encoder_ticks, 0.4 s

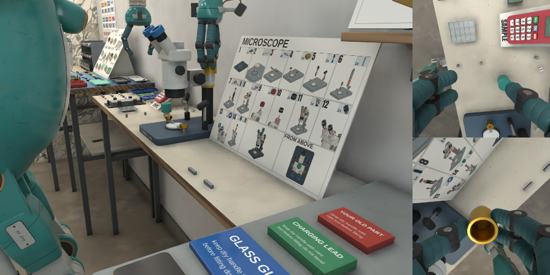R joints 97 64 -84 106 -79 82 17, 441 -194 229, -1 -1 -100, -72 -70 2, 21, tips 0 -20 144, 12 18 146, -12 19 146. L joints 87 79 -76 109 -81 84 38, 429 294 229, -1 0 -100, 98 -17 -1, 51, tips 0 35 146, 12 -34 146, -12 -33 146. Torso joints 486. Base. Camera 34 -898 305, 46 83 -31, 87 -49 0
3157,2781,1087,3254,1144,2978,2236,21,0,-20,144,12,18,146,-12,19,146,3042,2944,1179,3284,1125,3004,2486,51,0,35,146,12,-34,146,-12,-33,146,486,0,0,2048

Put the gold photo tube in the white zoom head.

3206,2693,1142,3216,1177,3041,1781,6,0,6,132,12,-5,136,-12,-4,137,3042,2944,1179,3284,1125,3004,2486,52,0,35,146,12,-34,146,-12,-34,146,486,0,0,2048
